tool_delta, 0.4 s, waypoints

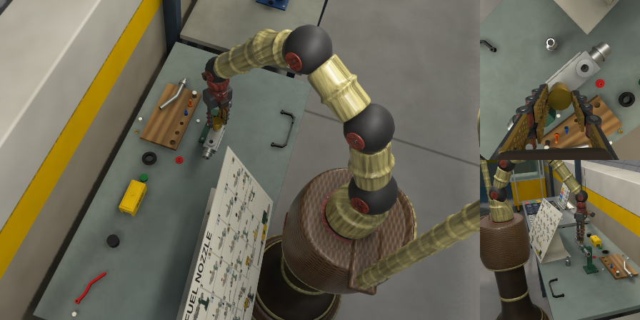R 39 1314 832, 3 100 -3, -84 1 -55, 37. Base. Camera 1556, 8 89 45, 100 -9 0

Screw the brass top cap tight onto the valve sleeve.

R495500516499507500495 B500500500
